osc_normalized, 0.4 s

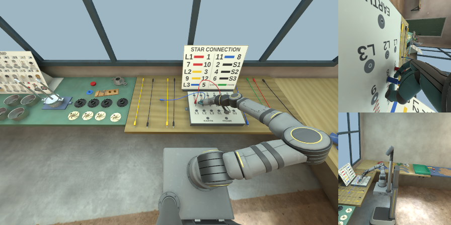R 493 -76 52, 69 8 -72, -12 99 0, 10, tips 14 24 90, 15 55 92, 5 37 55. Base. Head 0 57. Camera 9 158 663, 54 0 -84, 0 -100 0

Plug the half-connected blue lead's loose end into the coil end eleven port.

[-0.111, 0.042, 0.121, -0.008, 0.062, -0.078, 0.65, 0.000, 0.000, 0.000, 0.001, -0.006, 0.002, 0.000, 0.000, 0.030, 0.000, 0.000, 0.000, 0.000, 0.000]
